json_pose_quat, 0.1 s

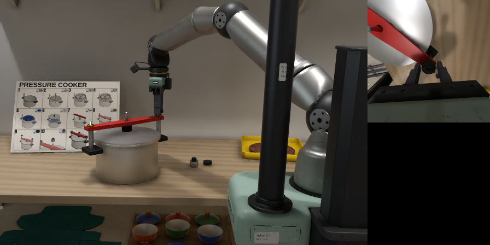R 563 423 208, 0 0 -100, 99 -11 0, 40. Base. Camera -830 323 498, 97 1 -23, 1 -100 2
{"arm": {"position": [0.563, 0.423, 0.208], "rotation": [0.001, 0.745, 0.667, 0.000], "gripper": 0.040}, "base": [0.000, 0.000, 0.000]}

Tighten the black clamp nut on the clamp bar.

{"arm": {"position": [0.562, 0.423, 0.208], "rotation": [0.001, 0.554, 0.832, 0.000]}}
